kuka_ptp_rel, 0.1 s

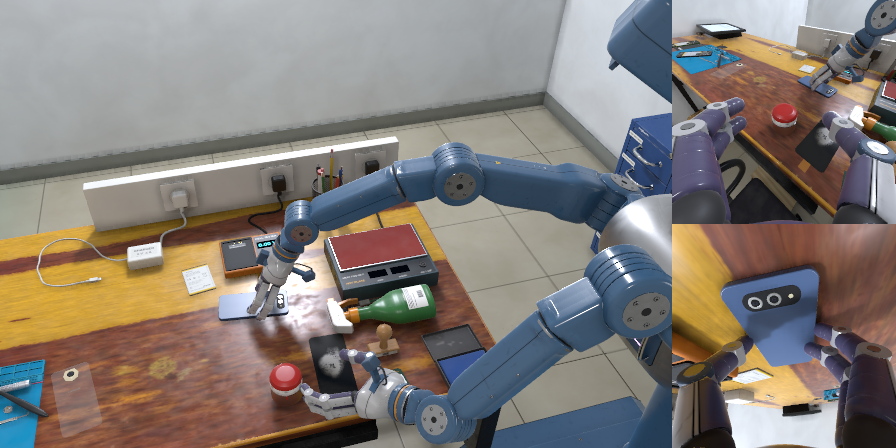R joints 111 14 44 -2 -38 -87, 793 -379 19, 45 -6 -89, 26 96 6, 62, tips 0 -43 145, 12 40 146, -12 30 145. L joints 132 -16 89 123 -51 -48, 713 -46 151, 58 -75 -31, -79 -61 0, 86, tips 0 52 146, 12 -51 147, -12 -51 147. Torso joints 559. Camera 864 622 1061, -19 -74 -64, -97 25 -1

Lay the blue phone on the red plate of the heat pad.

R: GRIP(46.5)
R: SET_thumb({thumb_x 0.0, thumb_y -3.7, thumb_z 0.7})
R: SET_index({index_x 0.0, index_y 2.0, index_z 1.0})
R: SET_middle({middle_x 0.0, middle_y 1.6, middle_z 0.6})
L: GRIP(86.2)
